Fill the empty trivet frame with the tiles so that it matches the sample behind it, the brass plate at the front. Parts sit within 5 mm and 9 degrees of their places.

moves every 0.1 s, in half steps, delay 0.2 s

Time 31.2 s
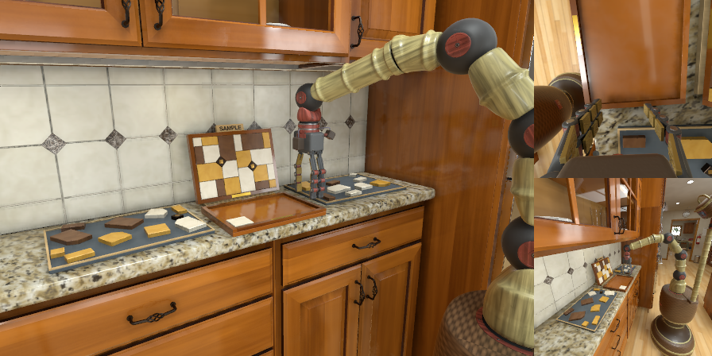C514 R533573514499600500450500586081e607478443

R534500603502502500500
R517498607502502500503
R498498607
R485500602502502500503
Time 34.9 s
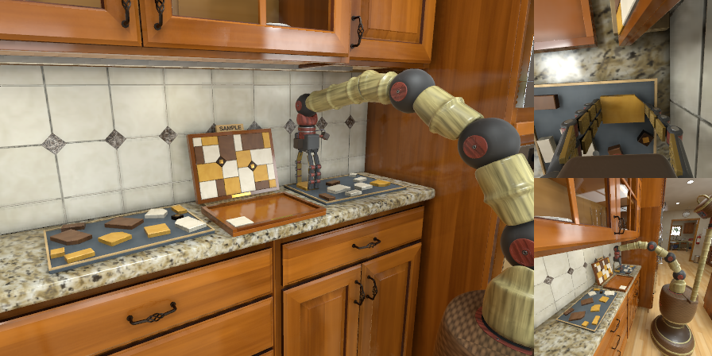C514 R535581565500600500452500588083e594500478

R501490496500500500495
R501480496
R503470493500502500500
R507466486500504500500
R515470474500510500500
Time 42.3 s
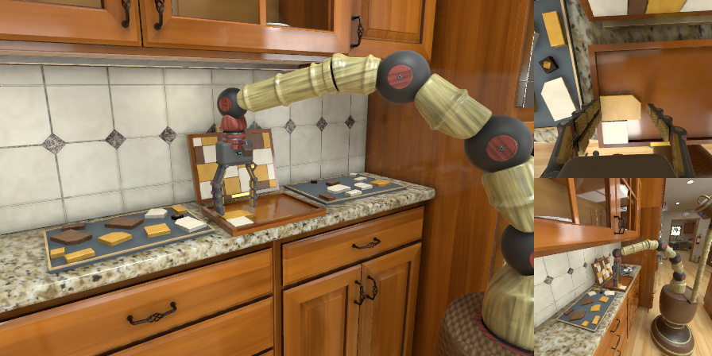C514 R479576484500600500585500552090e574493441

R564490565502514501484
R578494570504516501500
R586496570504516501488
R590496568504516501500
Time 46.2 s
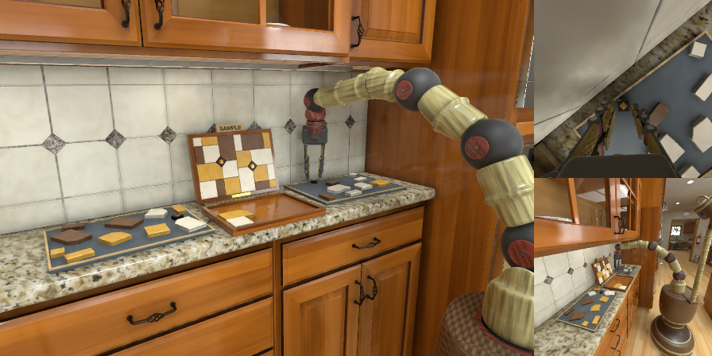C514 R544575581502598519600500491033e598499478

R502514500
R502516500
R501514498
R501508496
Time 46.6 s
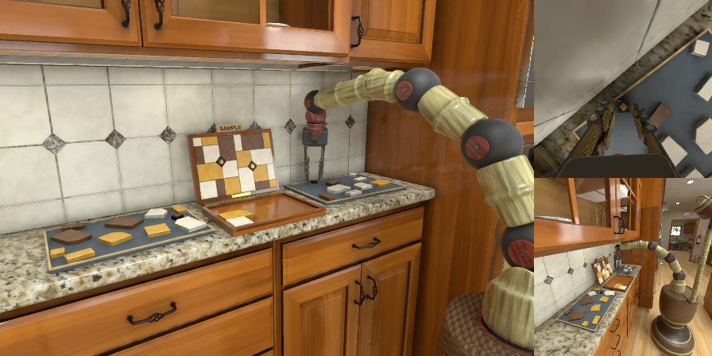C514 R545577582501598519600500490033e598499479

hold
hold
hold
R500496498502500500487
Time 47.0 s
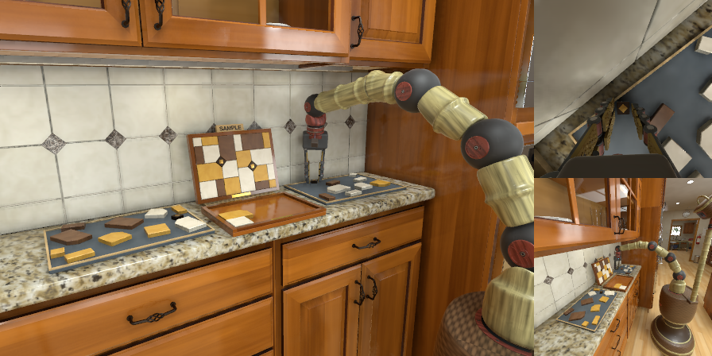C514 R545580582502598519600500490033e598500479

hold
hold
hold
R501496498
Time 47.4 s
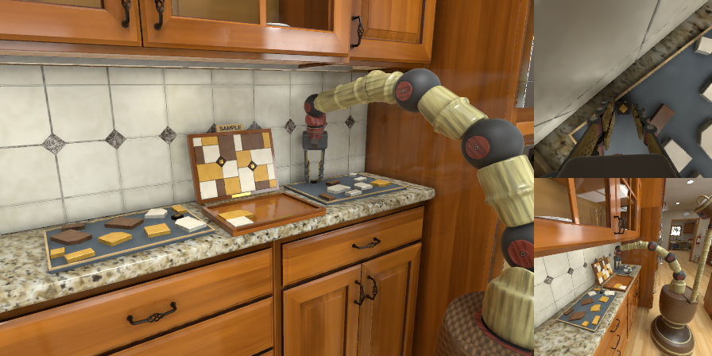C514 R545580582502598519600500490033e598499479

hold
hold
hold
R501490496500500500495
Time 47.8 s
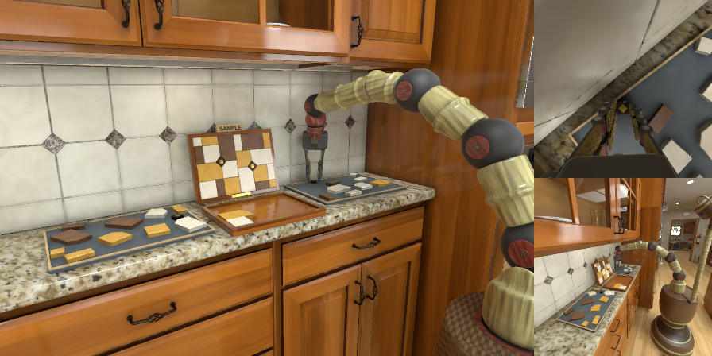C514 R545580582502598519600500490024e598499479

R501480496
R500468492
R500464484
R501470469
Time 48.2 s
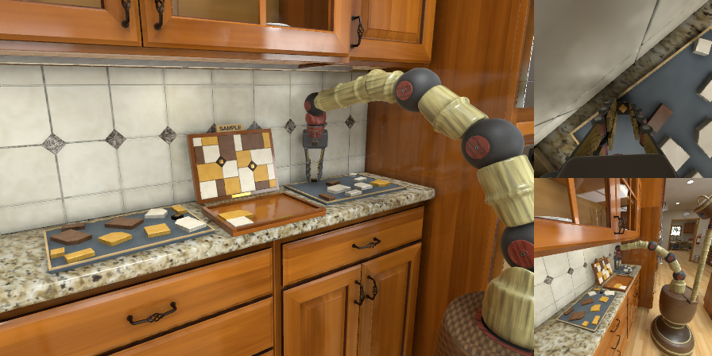C514 R545578582502598519600500490024e598499478

R501480451500502500500
R500490430
R498492410500504500500
R494494397498506500500
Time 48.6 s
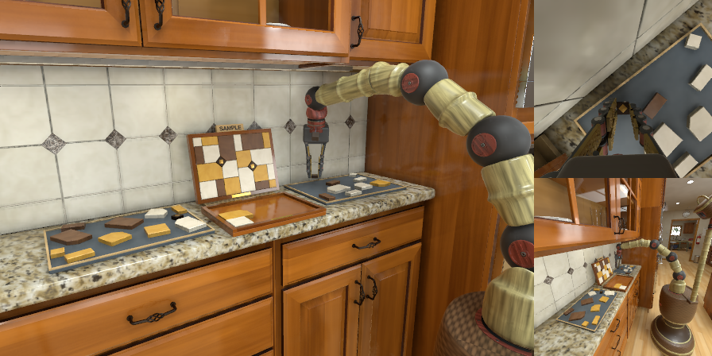C514 R545573575502598520599500490024e600495474

R489494390
R483496391498504499500
R477498392498504499500
R471498394498506500500
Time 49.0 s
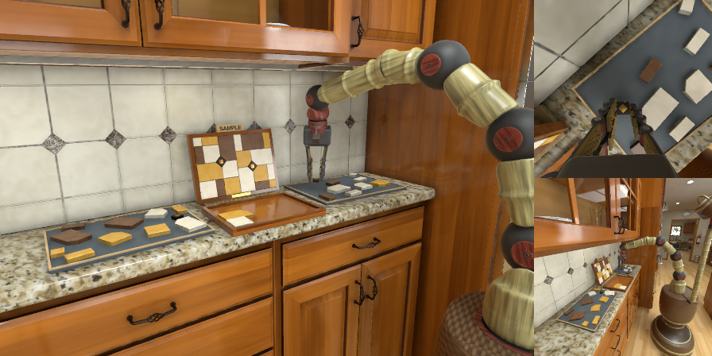C514 R543573554502598520599501487024e603486460

R463498396498506500500
R456496399
R447496404498504500500
R441498407498504500500
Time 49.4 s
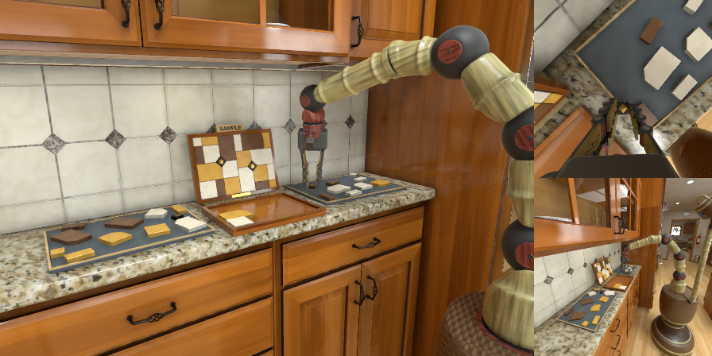C514 R536573533503598520599500483024e606481447

R435498413498506500500
R434500421
R435500431498504500500
R444500443
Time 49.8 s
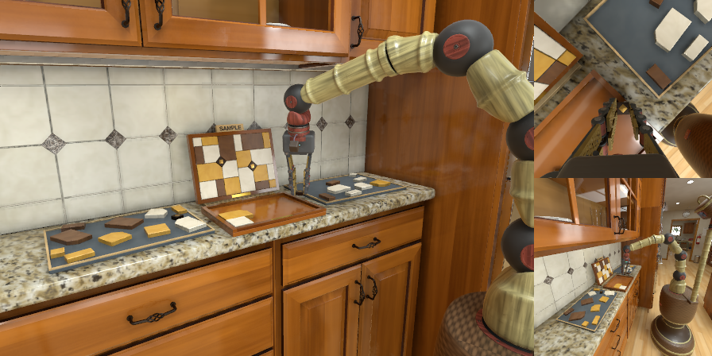C514 R524573515504598519598500480024e603479440

R455498455499504502500
R468498470
R481500482
R492500492
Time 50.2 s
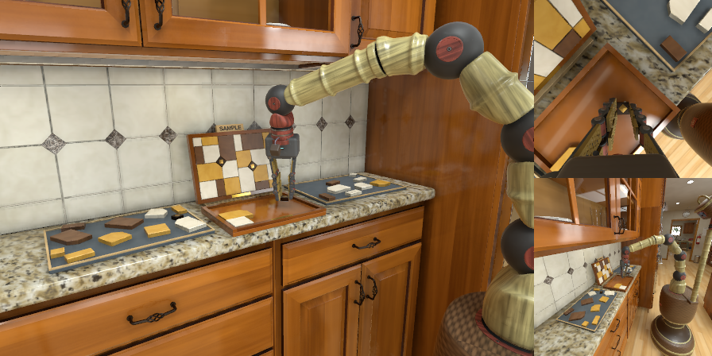C514 R512573504505598519597500477024e597481437

R497498497
hold
hold
hold
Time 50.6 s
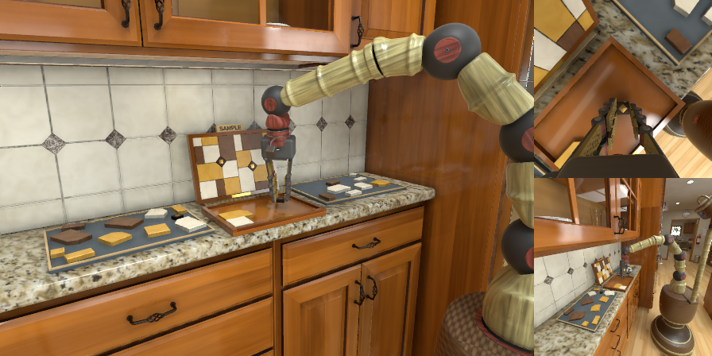C514 R510574502504598519597500477024e596481437

hold
R504496501
R505496503
R505496505
hold
R504498501
hold
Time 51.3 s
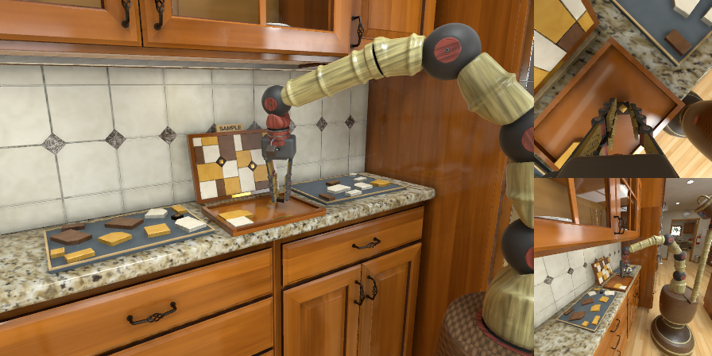C514 R510574502504598519597500477024e596481437

hold
R501498498
R503502497
R503506497
R503508497
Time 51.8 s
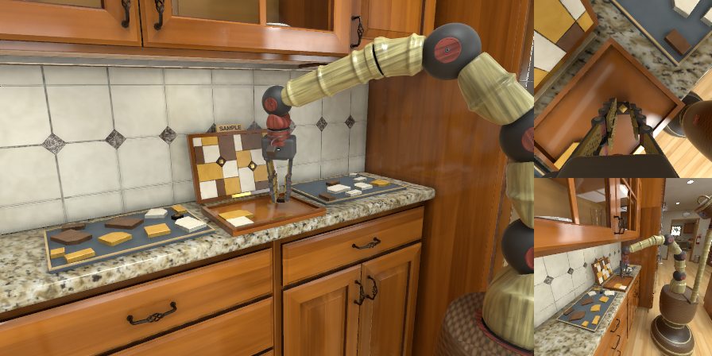C514 R510574502504598519597500477024e596481437

R502514500
R502518500
R504516501
R504508499
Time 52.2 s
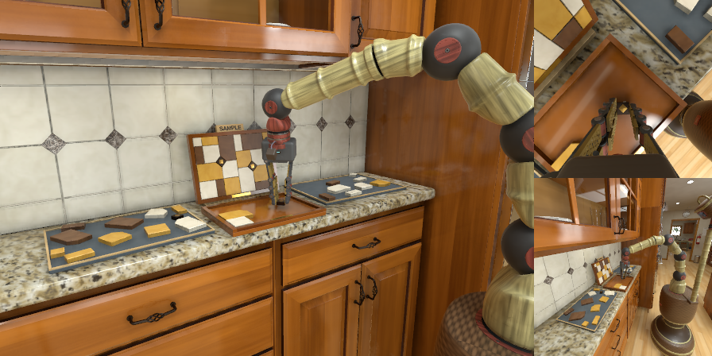C514 R510576502504598519597500477024e596481437

hold
hold
hold
R502498501
